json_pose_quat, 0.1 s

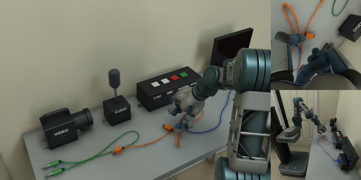R 544 64 81, 48 25 -84, 88 -7 47, 28, tips 0 -49 158, -16 0 129, 0 -2 148, 22 0 97. Base. Camera -98 526 785, 72 -34 -60, -44 -90 -2
{"arm": {"position": [0.544, 0.064, 0.081], "rotation": [0.083, 0.682, 0.676, 0.266], "gripper": 0.028, "thumb": [0.000, -0.049, 0.158], "index": [-0.016, 0.000, 0.129], "middle": [0.000, -0.002, 0.148], "ring": [0.022, 0.000, 0.097]}, "base": [0.000, 0.000, 0.000]}

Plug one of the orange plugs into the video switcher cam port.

{"arm": {"position": [0.545, 0.061, 0.078], "rotation": [0.045, 0.732, 0.619, 0.281], "gripper": 0.025, "index": [-0.018, 0.000, 0.127], "middle": [0.000, -0.005, 0.146], "ring": [0.023, 0.000, 0.098]}}
